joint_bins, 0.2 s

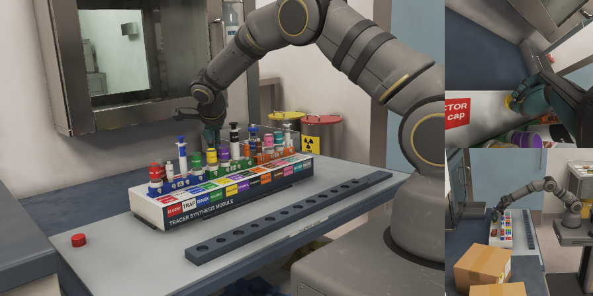R joints -10 43 -10 76 -33 39 71, 632 -38 882, 1 0 -100, 71 -71 1, 8, tips 13 29 104, 19 48 104, 5 50 104. Torso joints 500. Base. Camera -151 530 1145, 77 -59 -25, -62 -78 -7

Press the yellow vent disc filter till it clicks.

128 123 129 128 129 132 125 107 128 125 128 128 132 128 128 131 128 128 128 128 128
